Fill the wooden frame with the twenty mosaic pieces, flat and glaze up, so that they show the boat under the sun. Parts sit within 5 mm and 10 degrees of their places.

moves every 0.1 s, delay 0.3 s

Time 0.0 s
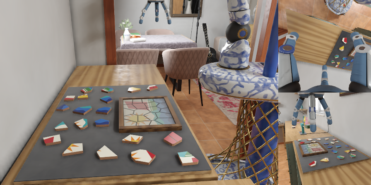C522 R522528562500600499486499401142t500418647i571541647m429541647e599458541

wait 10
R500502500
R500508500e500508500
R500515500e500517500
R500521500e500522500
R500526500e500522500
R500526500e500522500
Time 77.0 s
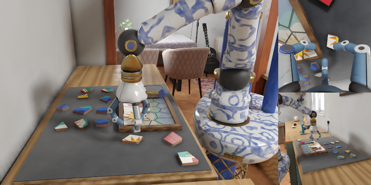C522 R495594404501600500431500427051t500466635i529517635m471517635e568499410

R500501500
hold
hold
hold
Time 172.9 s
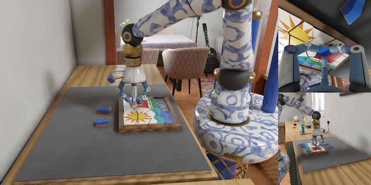C522 R502593448501600501511498599030t500475632i519512632m482511632e567499411

R533503497501527498500
R519503498501516498500t500506497m504497498
R509502499501507499500
R503501500500503499500
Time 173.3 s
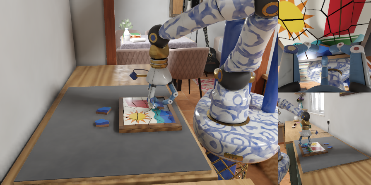C522 R521595445503600501561497579030t500475632i519512632m482511632e581504400

R501500500500501499500
hold
hold
hold
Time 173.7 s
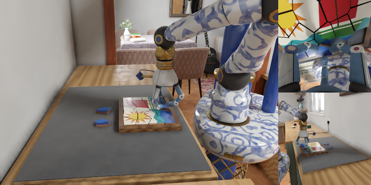C522 R524595445505600501566496575030t500475632i519512632m482511632e582506398

hold
R500499500500496501500
R501500500499491502500i495493495m503497498
R501500501499488502500
R501501502499489502500
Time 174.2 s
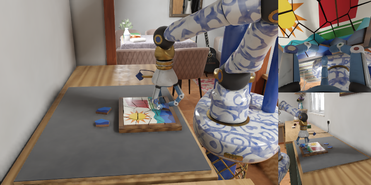C522 R523595445505600501566496575030t500475632i519512632m482511632e583505398

R501502501499492501500
R500503500500496501500
R500504500
R500505500
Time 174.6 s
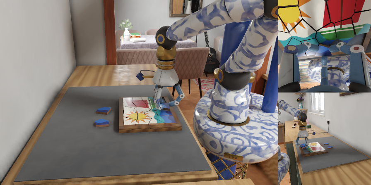C522 R524596445501600500553499585030t500475632i519510632m481510632e585502401

R500503500
hold
hold
hold
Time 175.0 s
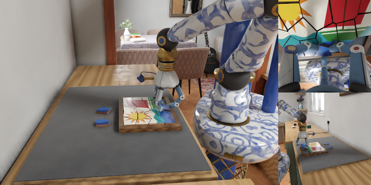C522 R524598445501600500551499586030t500475632i519510632m481510632e584502401

Rt500504498i497497498m503499499
Rt500501500i499499500m501500500
Rt500499500i501500500m499500500
Rt500498500i502501500m498501500
Rt500497500m497501500
Rt500495500i505504500m494504500
Ri506504501m494504500
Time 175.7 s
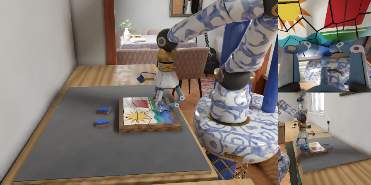C522 R524598445501600500552499586030t500474633i520510632m481510632e584502401

Ri505504501m495504500
hold
R500499500
R500497500
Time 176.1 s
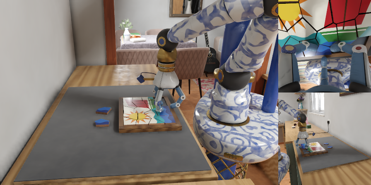C522 R524598445501600500552499586042t500470633i524514632m475513632e584502401

R500494500
R495492499500502500500
R486491495500507500500
R472492490500514500500
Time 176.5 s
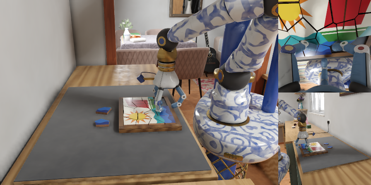C522 R524597445501600500552499586045t500469633i526515633m473515632e585503401

R455495484500523500500
R442499479499530501500
R435501477499533501500
R432501476499535502500
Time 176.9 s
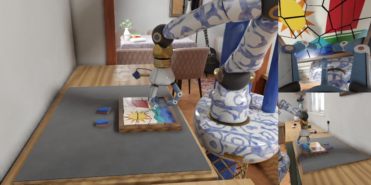C522 R518594443501600501560499580045t500469633i526515633m473515632e581504399

R433503476499534502500
R439505478499532502500
R449507482499527502500
R463507486499519502500
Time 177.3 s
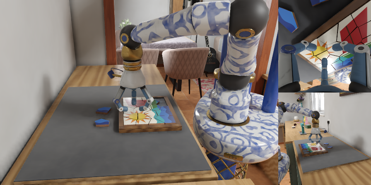C522 R488593433502600501592498538045t500469633i526515633m473515632e555519393

R478506492499511502500
R490504496499505502500
R496501499
R499500500500501501500
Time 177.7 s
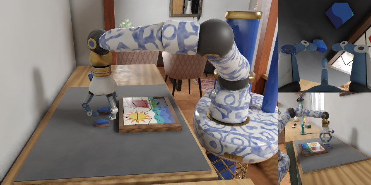C522 R469596426502600500600498505045t500469633i526515633m473515632e542528394

hold
hold
hold
R500500500e499503499
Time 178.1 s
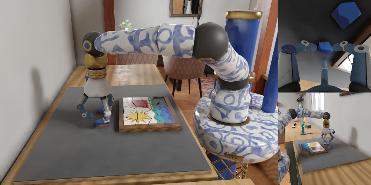C522 R467597425500600500600500501045t500469633i526515633m473515632e542529394

R500502500e499504498
R500504500
R500504500
R500504500
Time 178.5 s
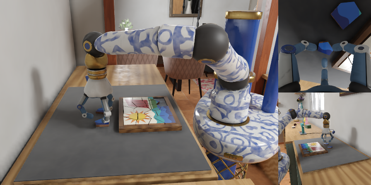C522 R467597425500600500600500501045t500469633i526515633m473515632e542529394

R500505500
R500505500
R501504500
R501504500
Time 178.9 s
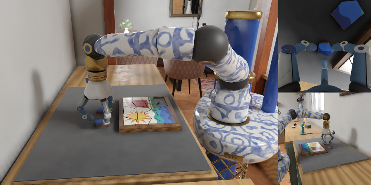C522 R467599425500600500600500501045t500469633i526515633m473515632e542530393

R500504500
R499504500
R500502500
hold
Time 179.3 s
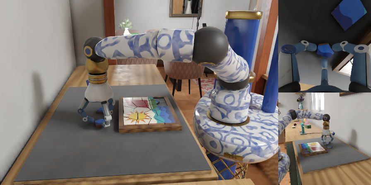C522 R467601425500600500600500501045t500469633i526515633m473515632e542531393

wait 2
Rt500503500i496498500m504498500
Rt500504500
Rt500503500i496497500m504498500
Rt500505500i496497500m504498500
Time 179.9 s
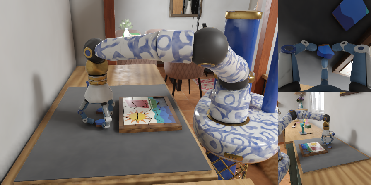C522 R467601425500600500600500501045t500469633i526515633m473515632e542531393

Rt500505500i496497500m504498500
Rt500500499i499500500m501500500
Rt500502499i496498498m504498498
Rt500504497i494496496m506496496
R500498500t500505497i492495495m508496495
R500494500
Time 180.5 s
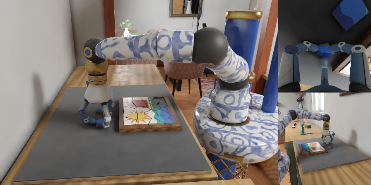C522 R467601425500600500600500501037t500473633i522513633m477513633e542531393

R501488500i493496496
R504483502500497500500
R511482506500491500500m508497496
R524487513500480500500t500505498e517482501
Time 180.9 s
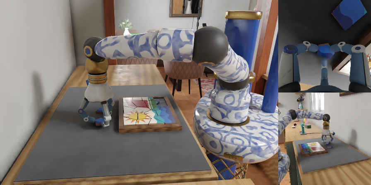C522 R467600425500600500600500501036t500473632i522512632m477512632e542531393

R538493521500469499500e526475502
R550496527500460499500e534467506
R556498531500454499500e538462512
R559499532501452499500
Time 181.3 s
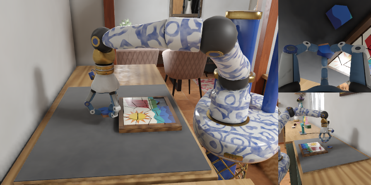C522 R474594429500600500597500522036t500473632i522512632m477512632e546525394

R559500532501452499500
R559500531501453499500
R554501529501456499500
R544504524501464499500
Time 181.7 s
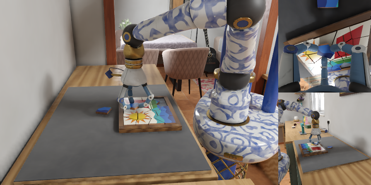C522 R498593442499600499563502578036t500473632i522512633m477512632e562509399

R532504517501474499500
R519503510501484499500
R509502505502492499500
hold
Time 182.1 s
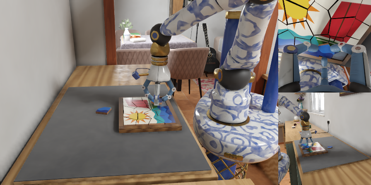C522 R520595453499600498506502600036t500473632i522512633m477512632e581494415

hold
hold
hold
hold
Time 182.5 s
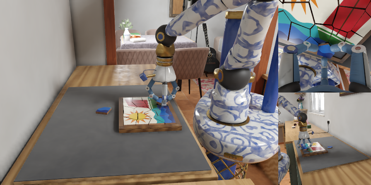C522 R523595454500600499499501600036t500473632i522512633m477512632e582494415

hold
R500501500500501500500
R501502500500501501500
R501502501500501501500
R501503500
R500505500
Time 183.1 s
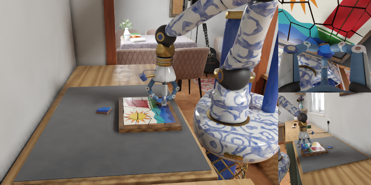C522 R523596454499600499500501600036t500473632i522512633m477512632e582494415

R500505500
hold
hold
hold
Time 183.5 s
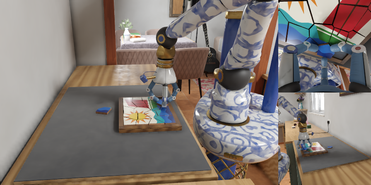C522 R523598455499600499501501600036t500473632i522512633m477512632e582494415

Rt500503499i495497498m505499498
Rt500501500i499500500m501500500
Rt500499500i501500500m499500500
Rt500498500i502501500m498501500
Rt500497500m497501500
Rt500495500i505503500m496503500
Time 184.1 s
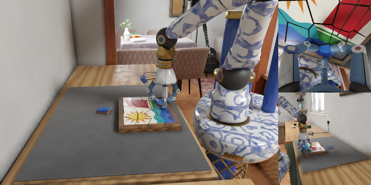C522 R523598455499600499501501600036t500474633i522513633m477513633e582493415

hold
hold
hold
R499499500m499501500
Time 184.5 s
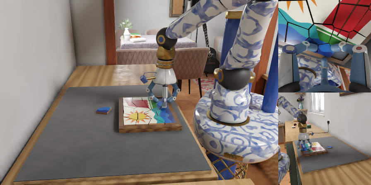C522 R523598455499600499501501600043t500470633i525514633m474514633e582493415

R499497500
R500494500
R499492500
R495490500500498500500
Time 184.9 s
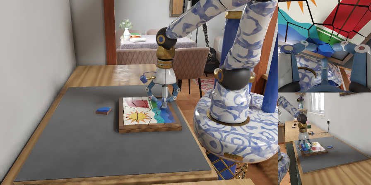C522 R523597455499600499501501600048t500468633i528515633m472516633e582494415

R485490499499493500500
R468493497498485500500
R452497496496479500500
R443498495495475501500e455497528
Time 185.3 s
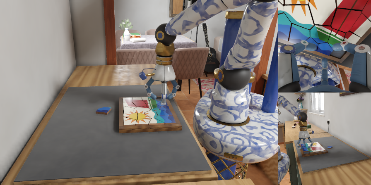C522 R520593454499600499496501600048t500468633i528516633m472516633e582493416

R438499494495472503500e449509508
R434502493495470504500e443519499
R430504494495469504500
R436507495495471504500
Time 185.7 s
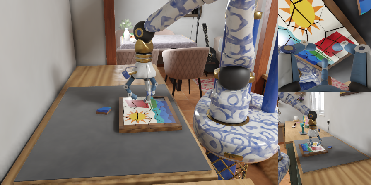C522 R501592453500600493467506594048t500468633i528516633m472516633e569491426

R449509495495477504500
R468507497496485504500
R483506498498492503500
R493503499499497502500
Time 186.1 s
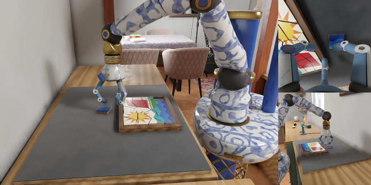C522 R473594450500599487431509572048t500468633i528516633m472516633e545501426

hold
hold
hold
hold
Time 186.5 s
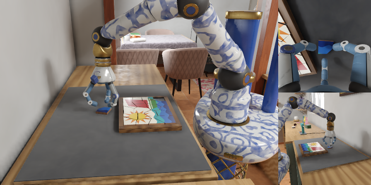C522 R466596449498599484423509563048t500468633i528516633m472516633e537505428

R500501501
R500502501500500501500
R500503501
R500504500
R500505500
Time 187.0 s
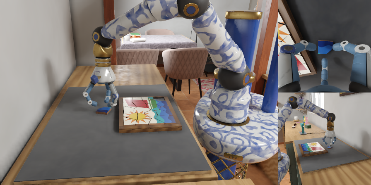C522 R466596450498599484423509564048t500468633i528516633m472516633e537505428

R500506501
R500506501
R500506500
R500504499
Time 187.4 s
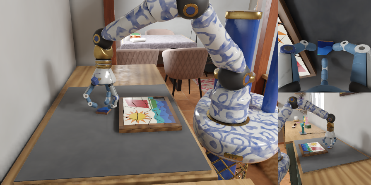C522 R466598450497599484423508563048t500468633i528516633m472516633e536506428

R500502498
R500501497
R500500495
R499500494
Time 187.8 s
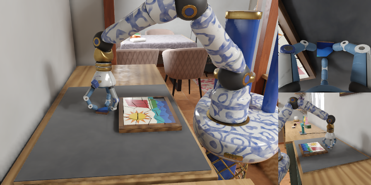C522 R466600450497599484423508564048t500468633i528516633m472516633e536506428

R499500494
R499500494
R499500494
R499500494
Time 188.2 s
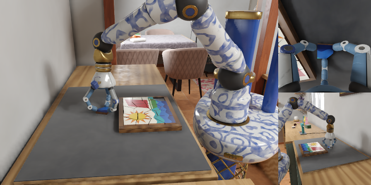C522 R466600448497599484423508563048t500468633i528516633m472516633e536506427

R499500494
R499499494
R499499495
hold
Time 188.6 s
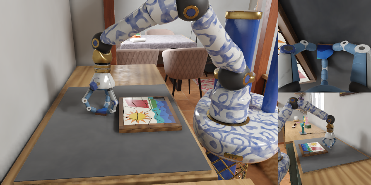C522 R466600445497599484423508564048t500468633i528516633m472516633e536507426

hold
R500500500
hold
hold
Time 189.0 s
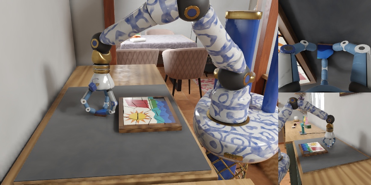C522 R465600443497599484423508564048t500468633i528516633m472516633e537507425

R500499501m501500500
R500497502
R500492501
R500489500500499500500
R500485500500497500500
R500484501501492501500
R500488501504481502500e504498499
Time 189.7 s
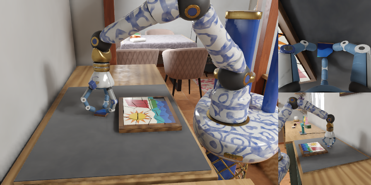C522 R465597444497599484423508563048t500468633i528516633m473516633e538506426

R500496500507469502500
R499503499509463501500
R500508500509464500500
R500509500507474500500
